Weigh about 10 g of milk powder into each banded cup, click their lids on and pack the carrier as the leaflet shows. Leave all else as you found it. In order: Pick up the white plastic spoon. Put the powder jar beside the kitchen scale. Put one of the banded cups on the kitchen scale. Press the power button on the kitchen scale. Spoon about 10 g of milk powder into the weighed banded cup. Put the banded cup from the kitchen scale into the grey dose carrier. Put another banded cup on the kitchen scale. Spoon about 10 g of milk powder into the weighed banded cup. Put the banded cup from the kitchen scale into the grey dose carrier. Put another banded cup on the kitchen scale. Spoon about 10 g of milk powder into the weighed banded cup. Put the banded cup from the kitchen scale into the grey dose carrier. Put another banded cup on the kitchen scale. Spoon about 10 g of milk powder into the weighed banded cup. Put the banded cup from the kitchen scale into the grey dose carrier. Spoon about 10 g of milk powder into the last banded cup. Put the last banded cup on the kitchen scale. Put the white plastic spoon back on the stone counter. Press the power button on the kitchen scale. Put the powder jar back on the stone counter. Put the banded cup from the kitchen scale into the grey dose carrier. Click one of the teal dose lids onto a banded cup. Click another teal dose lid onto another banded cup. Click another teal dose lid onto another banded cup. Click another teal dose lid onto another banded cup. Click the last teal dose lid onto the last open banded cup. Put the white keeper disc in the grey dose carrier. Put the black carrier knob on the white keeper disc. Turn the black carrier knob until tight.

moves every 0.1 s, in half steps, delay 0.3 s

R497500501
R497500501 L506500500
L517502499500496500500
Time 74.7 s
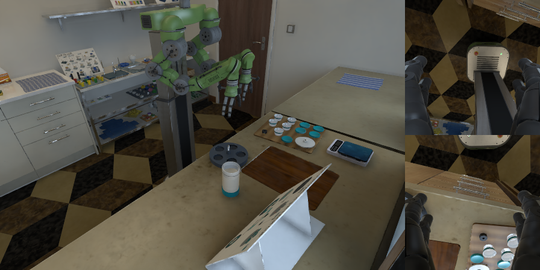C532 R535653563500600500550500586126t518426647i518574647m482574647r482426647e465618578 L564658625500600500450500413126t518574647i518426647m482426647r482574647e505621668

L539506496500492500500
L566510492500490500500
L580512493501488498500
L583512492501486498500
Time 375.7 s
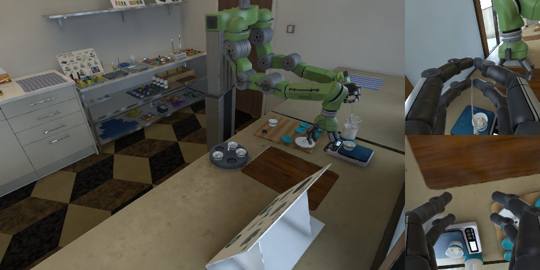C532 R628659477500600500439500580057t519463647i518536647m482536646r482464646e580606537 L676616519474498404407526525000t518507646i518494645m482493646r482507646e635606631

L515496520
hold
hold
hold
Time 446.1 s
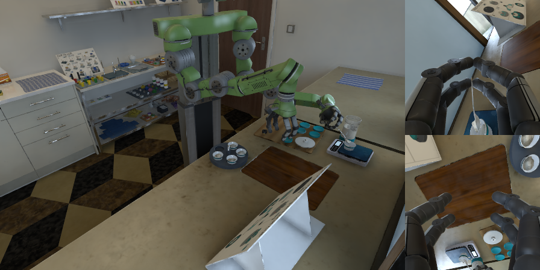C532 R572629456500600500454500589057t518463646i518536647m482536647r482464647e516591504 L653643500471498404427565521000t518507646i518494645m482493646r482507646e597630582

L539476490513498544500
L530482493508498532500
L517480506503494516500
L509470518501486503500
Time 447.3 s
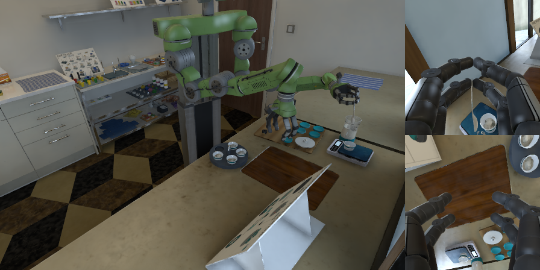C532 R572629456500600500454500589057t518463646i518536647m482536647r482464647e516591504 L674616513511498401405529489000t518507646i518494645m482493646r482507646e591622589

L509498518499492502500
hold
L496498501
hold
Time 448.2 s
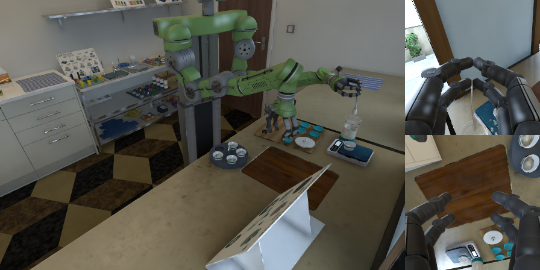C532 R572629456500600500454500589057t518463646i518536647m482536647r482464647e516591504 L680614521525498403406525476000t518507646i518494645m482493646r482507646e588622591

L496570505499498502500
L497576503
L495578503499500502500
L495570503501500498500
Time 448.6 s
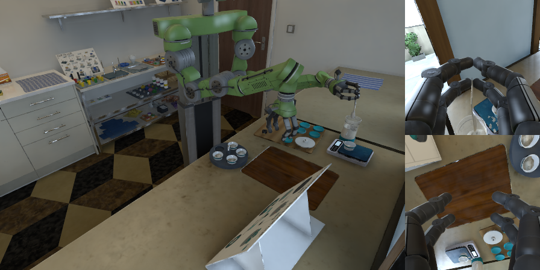C532 R572629456500600500454500589057t518463646i518536647m482536647r482464647e516591504 L680623522525497403406523475000t518507646i518494645m482493646r482507646e588626591

L495562503503500492500
L491540501507500479500
L487520500509500465500
L482510496511500460500
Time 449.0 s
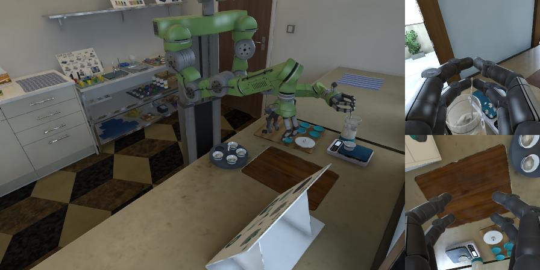C532 R572629456500600500454500589057t518463646i518536647m482536647r482464647e516591504 L680641523525497403406525475000t518507646i518494645m482493646r482507646e588630591

L478506495512500458500
L473498493512500458500
L470490490511500460500
L466482489511500461500
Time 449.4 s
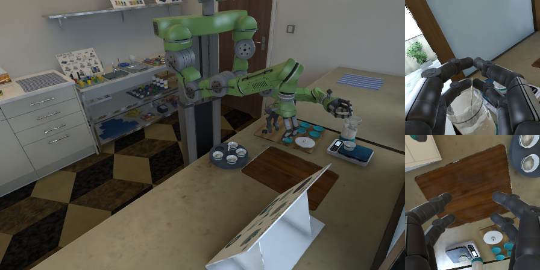C532 R572629456500600500454500589057t518463646i518536647m482536647r482464647e516591504 L678644522525497403415548477000t518507646i518494645m482493646r482507646e586633591

L463480490511500461500
L461492489511500455500
L460504487513502449500
L461496485513502448500
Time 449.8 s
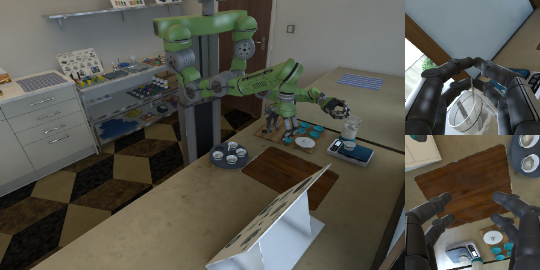C532 R572629456500600500454500589057t518463646i518536647m482536647r482464647e516591504 L672642520524498403434573482000t518507646i518494645m482493646r482507646e579635591

L465480484511502453500
L460474474508512469500
L453476463506524483500
L451498463502534494500
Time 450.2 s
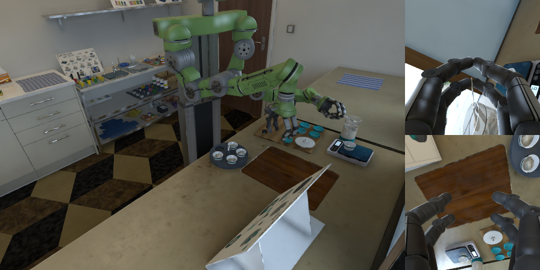C532 R572629456500600500454500589057t518463646i518536647m482536647r482464647e517591504 L664642517523499403465593490000t518507646i518494645m482493646r482507646e572638592

L453526465499538502500
L458548469500538506500
L465560472500538506500
L471560473501536509500
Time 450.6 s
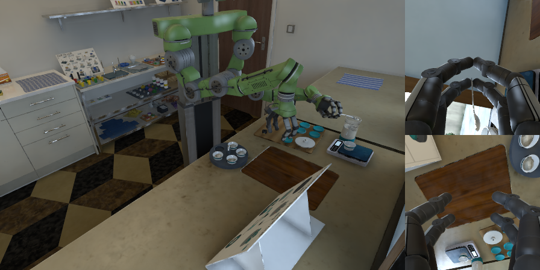C532 R572629456500600500454500589057t518463646i518536647m482536647r482464647e517591504 L652641508501500400475597499000t518507646i518494645m482493646r482507646e576637589

L478548476502532513500
L495510484505522529500
L511470491511508544500
L522452492516502552500
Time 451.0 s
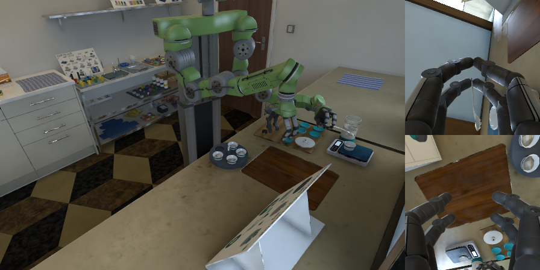C532 R572629456500600500454500589057t518463646i518536647m482536647r482464647e516591504 L646653503478499402470595506000t518507646i518494645m482493646r482507646e589637585

L525450494516500554500
L534452492514500553500
L541456491514500553500
L546460488514500553500
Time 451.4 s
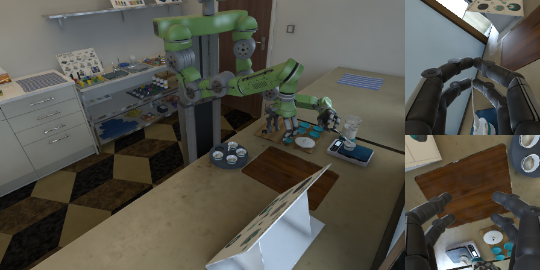C532 R572629456500600500454500589057t518463646i518536647m482536647r482464647e516591504 L649647500472498404441579516000t518507646i518494645m482493646r482507646e595632583

L548466489514498553500
L539476490513498544500
L527482494509498530500e530482491
L517480506503496516500e508498501
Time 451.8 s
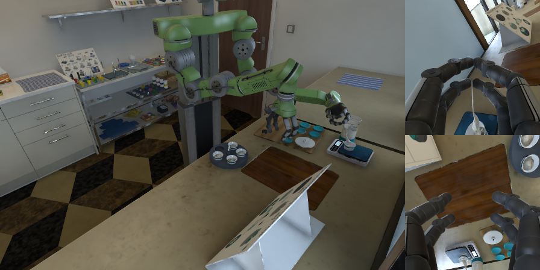C532 R572629456500600500454500589057t518463646i518536647m482536647r482464647e516591504 L659638498472497404415547523000t518507646i518494645m482493646r482507646e605623580

L511470518501490504500e488506511
L514450534500482500500
L518434548501476498500
L523426556501472498500
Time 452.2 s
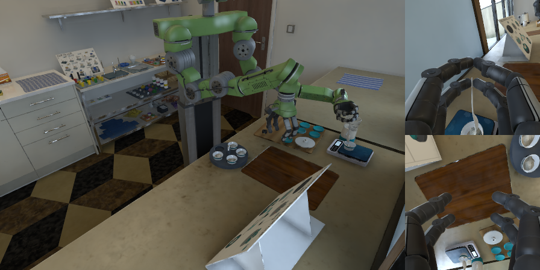C532 R572629456500600500454500589057t518463646i518536647m482536647r482464647e516591504 L666633498476497403406528522000t518507646i518494645m482493646r482507646e607622580

L528426560498470499500
L535442566497472503500
L540464570498474506500
Re503502499 L532482555501480504500e492488518
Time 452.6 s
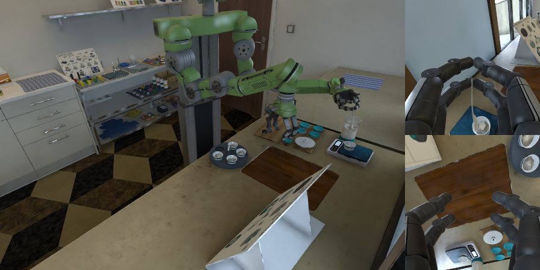C532 R572629456500600500454500589057t518463646i518536647m482536647r482464647e516591504 L671620508493498400404528506000t518507646i518494645m482493646r482507646e598621587

L520494536499488502500
L507498517499494502500
L500500506
hold
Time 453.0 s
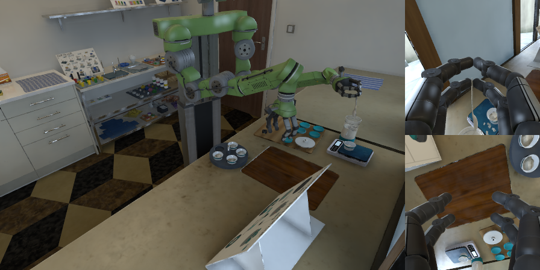C532 R572628456500600500454500589057t518463646i518536647m482536647r482464647e517591504 L680614521511497401404525489000t518507646i518494645m482493646r482507646e596619591

hold
L496498501
hold
hold
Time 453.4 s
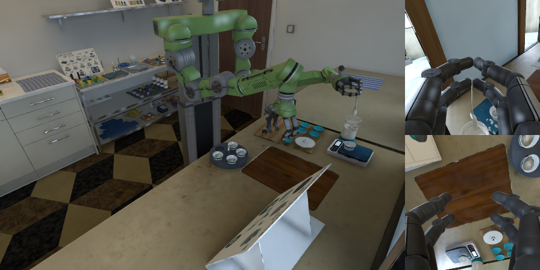C532 R572629456500600500454500589057t518463646i518536647m482536647r482464647e516592504 L681614522512497401404524488000t518507646i518494645m482493646r482507646e596619591

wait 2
L490512499
L488528498499500502500
L492542499498500506500
L496550501498500506500
L499556502498500506500
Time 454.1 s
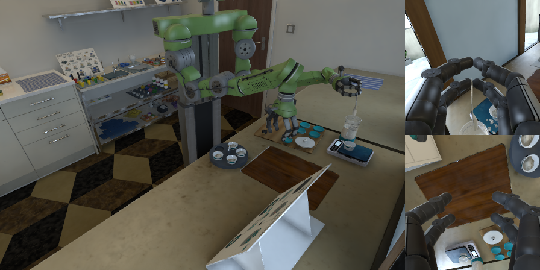C532 R572629456500600500454500589057t518463646i518536647m482536647r482464647e516592504 L680616522512497401404524488000t518507646i518494645m482493646r482507646e595621591

L502556501500500506500
L502554501501500504500
L501554503501500504500
L502550507500500506500
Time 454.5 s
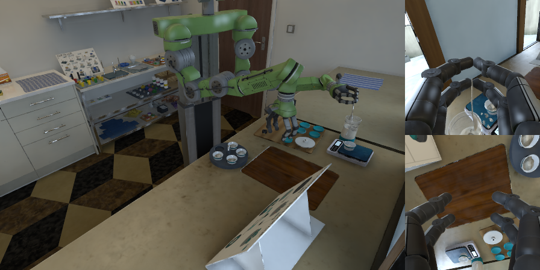C532 R572629456500600500454500589057t518463646i518536647m482536647r482464647e516592504 L680628522512497401403519488000t518507646i518494645m482493646r482507646e595624591

L505546510
L516526520499498502500
L531508527
L544498515
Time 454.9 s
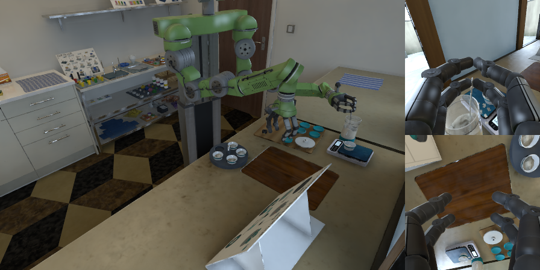C532 R572629456500600500454500589057t518463646i518536647m482536647r482464647e516592504 L681640523512497401402515488000t518507646i518494645m482493646r482507646e598626591

L544498494e554482495
Re502490501 L522498472e528498486
L494496460e497510482
L466494470e470518488
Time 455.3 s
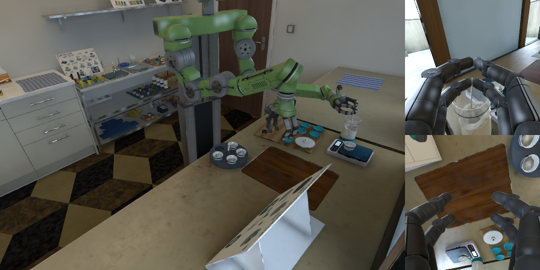C532 R572629456500600500454500589057t518463646i518536647m482536647r482464647e516592504 L689642526512496401402515487000t518507646i518494645m482493646r482507646e608623592

L448496487501500498500e453526497
L447498508502500488500e452526505
L453502520502500475500e461522508
L472506516503500467500
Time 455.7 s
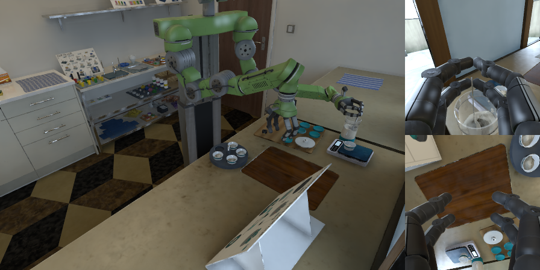C532 R572629456500600500454500589057t518463646i518536647m482536647r482464647e516590504 L687642519513497401402515487000t518507646i518494645m482493646r482507646e602627590

L487510506504502463500
L487510500505502460500
L480510497506500456500
L473508497506500456500
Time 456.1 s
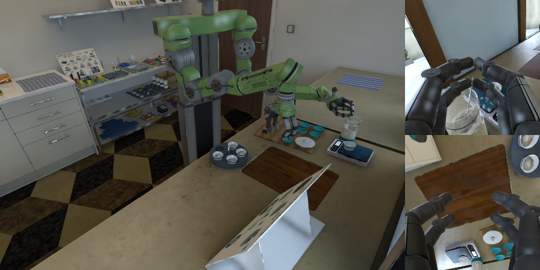C532 R572629456500600500454500589057t518463646i518536647m482536647r482464647e516590504 L679643522512497401407534487000t518507646i518494645m482493646r482507646e596631591

L471500499506500458500
L467488497504500461500
L465482497504500461500
L461488496506500456500
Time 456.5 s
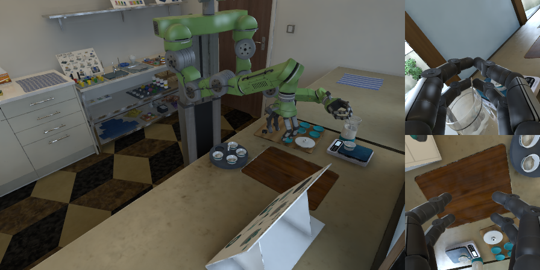C532 R572629456500600500454500589057t518463646i518536647m482536647r482464647e516590504 L675645521511498401422562490000t518507646i518494645m482492646r482507646e591634591

L458498494506502449500
L458490494507502448500
L460478493506502451500
L461472478503508465500
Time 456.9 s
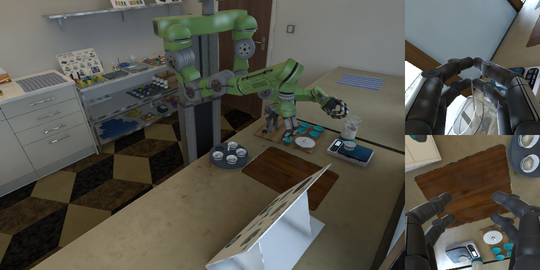C532 R572629456500600500454500589057t518463646i518536647m482536647r482464647e516590504 L668643520511499401446584493000t518507646i518494645m482493646r482507646e583638592

L462476462502516482500
L463496452502524494500
L464522450501528503500
L460544455501530504500
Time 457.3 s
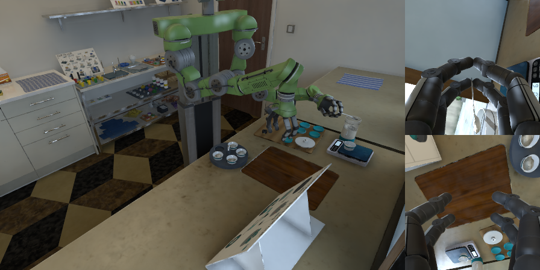C532 R572629456500600500454500589057t518463646i518536647m482536647r482464647e516590504 L658639515505499400475597498000t518507646i518494645m482493646r482507646e579639591

L457556465500530506500
L458560469500528506500
L463550471501524511500
L485512480506516527500
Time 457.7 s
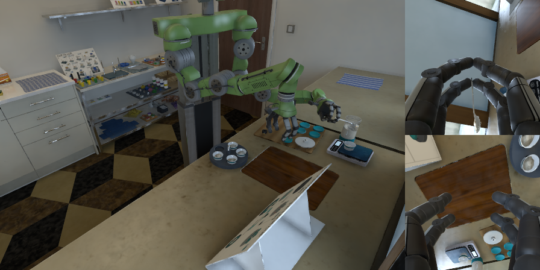C532 R572629456500600500454500589057t518463646i518536647m482536647r482464647e516590504 L650648506483499401472596504000t518507646i518494645m482493646r482507646e586639587

L509474491513508544500
L523454493515502551500
L528450492516500554500
L532450492516500554500
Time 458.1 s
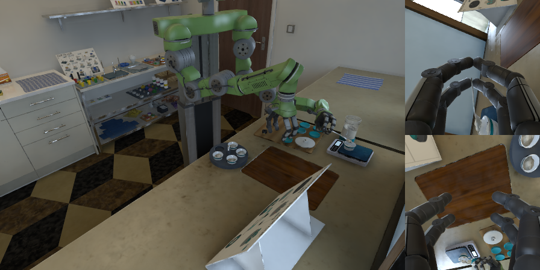C532 R572629456500600500454500589057t518463646i518536647m482536647r482464647e516590504 L646652501472498404459591510000t518507646i518494645m482493646r482507646e592637583

L539454490513500555500
L546460490513498555500
L548466489515498551500
L539476490513500542500
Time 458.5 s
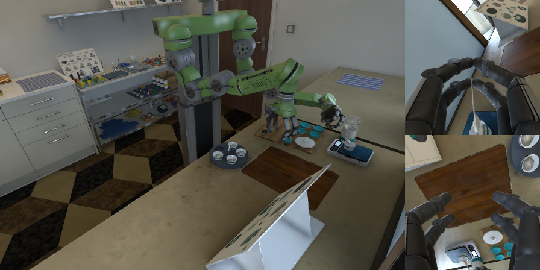C532 R572629456500600500454500589057t518463646i518536647m482536647r482464647e516590504 L653642499472498404427565520000t518507646i518494645m482493646r482507646e599630581

L530482493508498532500
L518480504505494516500
L511470518503490505500
L511450535500482500500
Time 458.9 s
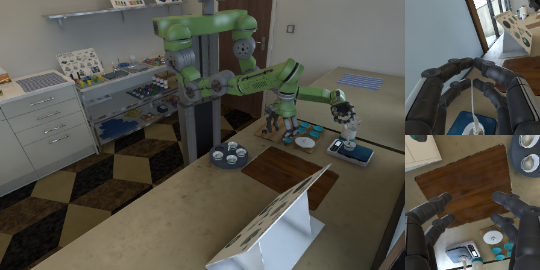C532 R572629456500600500454500589057t518463646i518536647m482536647r482464647e516590504 L663636497472497404409533525000t518507646i518494645m482493646r482507646e608622579

L518432548499476497500
L525424557498472499500
L528428560498470499500
L535444566499472502500
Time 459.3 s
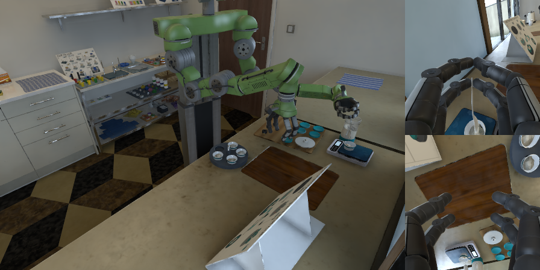C532 R572629456500600500454500589057t518463646i518536647m482536647r482464647e516590504 L667628502483497402405528516000t518507646i518494645m482493646r482507646e602622583

L538462570498474506500
L532482555498480506500
L520496536499488504500
L509498518500494500500
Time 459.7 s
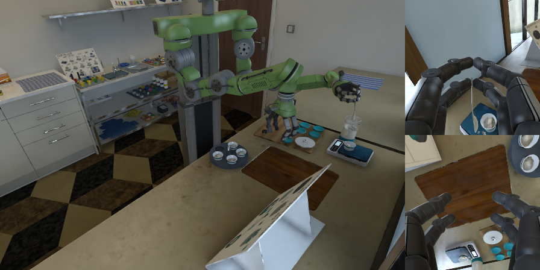C532 R572629456500600500454500589057t518463646i518536647m482536647r482464647e516590504 L676615515504497400404527496000t518507646i518494645m482493646r482507646e596621590

L500498506
hold
hold
hold
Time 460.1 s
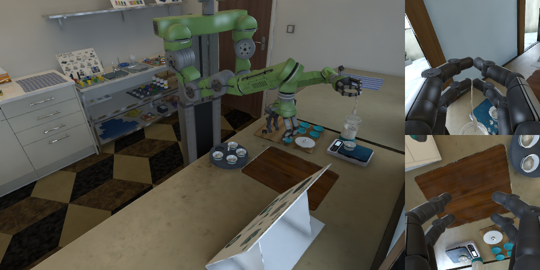C532 R572629456500600500454500589057t518463646i518536647m482536647r482464647e516590504 L680614522512497401404525488000t518507646i518494645m482493646r482507646e596621591

L499514497499500502500
L500532494499500504500
L498552493499500504500
L497566497
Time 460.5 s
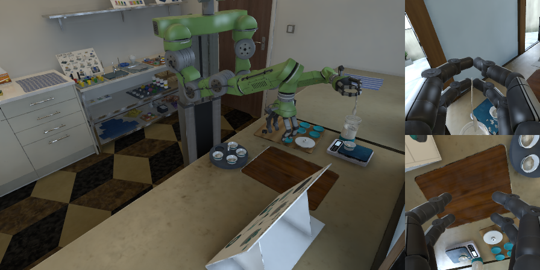C532 R572629456500600500454500589057t518463646i518536647m482536647r482464647e516590504 L680615522512497401404525488000t518507646i518494645m482493646r482507646e596622591

L498574499499500502500
L498574499
L496572499501500498500
L494564500503500492500
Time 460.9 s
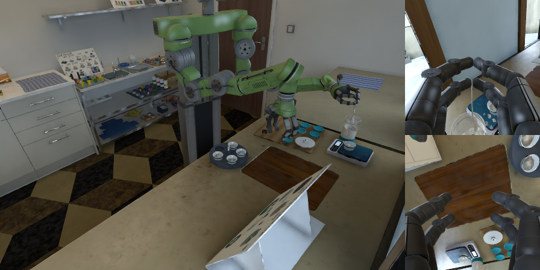C532 R572629456500600500454500589057t518463646i518536647m482536647r482464647e516590504 L681629521512497401403522488000t518507646i518494645m482493646r482507646e596625591

L490542499504500480500
L488520498505500466500
L484508499506500458500
L477506499506500456500
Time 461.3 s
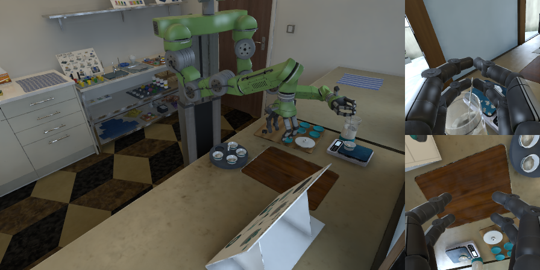C532 R572629456500600500454500589057t518463646i518536647m482536647r482464647e516590504 L680643520512497401405529488000t518507646i518494645m482493646r482507646e597629591

L473500499506500458500
L468492500505500460500
L465482499504500461500
L463480498504500461500
